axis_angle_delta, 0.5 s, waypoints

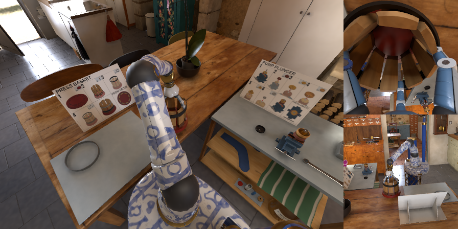R 440 -366 941, -14 -12 -98, -38 -91 17, 142, tips 0 -103 133, 62 35 149, -62 35 149. Base. Camera -4 96 1586, 46 -46 -76, -70 -71 0

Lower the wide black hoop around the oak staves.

position: -0.3 -0.3 -0.3; rotation: -0.34 -0.62 0.71 3.5; thumb: 0.0 -1.0 -0.8; index: 1.5 1.0 -0.7; middle: -1.6 1.0 -0.7
base: 0.0 0.0 0.0
